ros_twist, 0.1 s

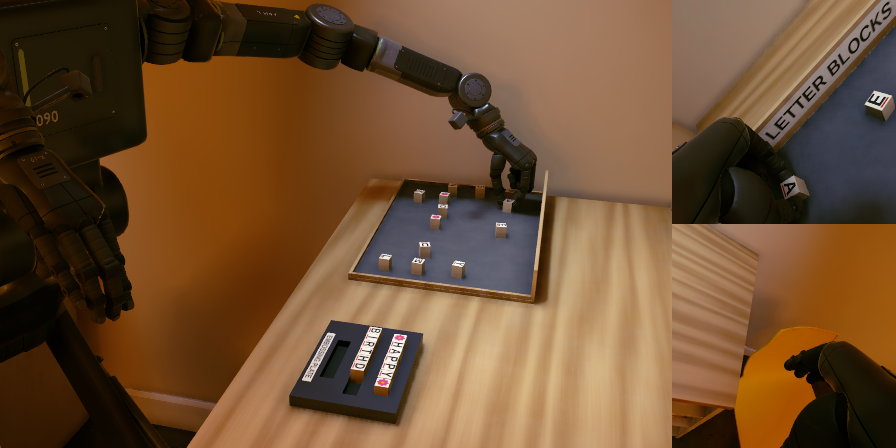R 412 -250 245, 0 0 -100, 100 0 0, 96, tips 15 -12 123, 21 106 124, 4 106 125, -13 107 122, -28 104 102. L 447 703 30, 0 0 -100, -99 -11 0, 6, tips 15 -31 125, 16 -60 126, 6 -43 74, -10 -41 66, -22 -39 60. Base. Camera 1027 -663 619, -54 74 -41, 81 59 0

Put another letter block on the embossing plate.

right_twist: {linear: {x: 0.000, y: 0.000, z: 0.000}, angular: {x: 0.00, y: 0.00, z: 0.00}}
right_gripper: {position: 0.096}
right_thumb: {thumb_x: 0.000, thumb_y: 0.000, thumb_z: 0.000}
right_index: {index_x: 0.000, index_y: 0.000, index_z: 0.000}
right_middle: {middle_x: 0.000, middle_y: 0.000, middle_z: 0.000}
right_ring: {ring_x: 0.000, ring_y: 0.000, ring_z: 0.000}
right_little: {little_x: 0.000, little_y: 0.000, little_z: 0.000}
left_twist: {linear: {x: -0.001, y: -0.006, z: 0.009}, angular: {x: -0.02, y: 0.00, z: 0.26}}
left_gripper: {position: 0.000}
left_thumb: {thumb_x: 0.000, thumb_y: -0.052, thumb_z: -0.020}
left_index: {index_x: 0.010, index_y: 0.044, index_z: -0.020}
left_middle: {middle_x: 0.000, middle_y: 0.000, middle_z: 0.000}
left_ring: {ring_x: 0.000, ring_y: 0.000, ring_z: 0.000}
left_little: {little_x: 0.000, little_y: 0.000, little_z: 0.000}
cmd_vel: {linear: {x: 0.000, y: 0.000}, angular: {z: 0.00}}
